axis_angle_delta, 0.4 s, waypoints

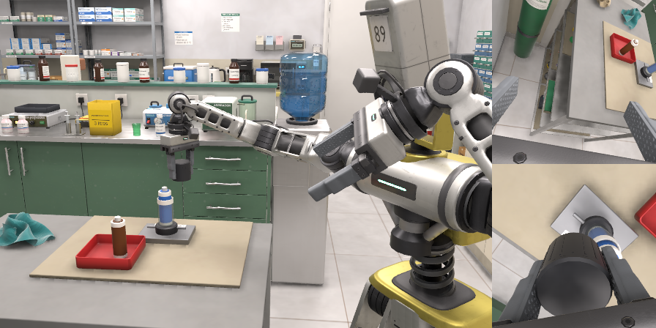R 330 -614 213, 0 0 -100, 94 34 0, 56. L 383 110 416, 49 -63 -60, -61 -74 28, 110. Base. Camera 796 627 603, -47 -84 -27, -88 48 0

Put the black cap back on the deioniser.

right position: 4.0 -1.4 0.6; rotation: -0.03 0.00 1.00 16.4; gripper: 4.6
left position: 0.0 0.0 0.0
base: 0.0 0.0 0.0
